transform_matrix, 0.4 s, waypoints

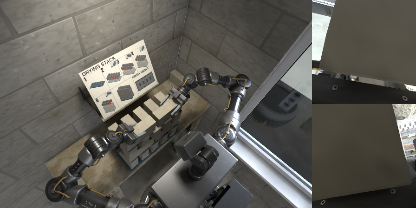R 412 -219 1091, 0 84 -54, -100 0 0, 82. L 413 -4 1095, 0 -84 -54, 100 0 0, 60. Base. Camera 28 297 2068, 38 -41 -83, -67 -74 5
right matrix: 0.001 -1.000 -0.003 0.412 -0.540 -0.003 0.841 -0.219 -0.841 0.001 -0.540 1.091; gripper: 0.082
left matrix: 0.000 1.000 0.000 0.413 0.539 0.000 -0.842 -0.004 -0.842 0.000 -0.539 1.095; gripper: 0.060
base: 0.000 0.000 0.000

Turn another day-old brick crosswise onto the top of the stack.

right matrix: 0.002 -1.000 -0.003 0.411 -0.543 -0.003 0.840 -0.219 -0.840 0.000 -0.543 1.090
left matrix: 0.000 1.000 0.000 0.411 0.539 0.000 -0.842 -0.003 -0.842 0.000 -0.539 1.092; gripper: 0.083
